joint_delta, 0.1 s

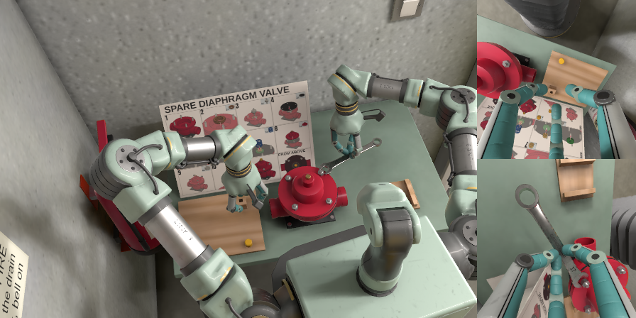R joints 85 33 -91 83 -123 117 61, 508 -199 128, -24 -1 -97, -63 76 15, 4, tips 0 -5 145, 16 9 147, -5 3 146. L joints 128 28 -131 123 -88 66 -172, 404 141 217, 0 0 -100, -63 77 0, 34, tips 0 25 147, 22 -12 146, -21 -12 147. Torso joints 387. Camera -220 238 1307, 57 -9 -82, -29 -95 -10

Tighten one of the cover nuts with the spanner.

R515475475453505499413537t500528479i462478466m535480464 L500500500499500500499501t500500500i500500500m500500500
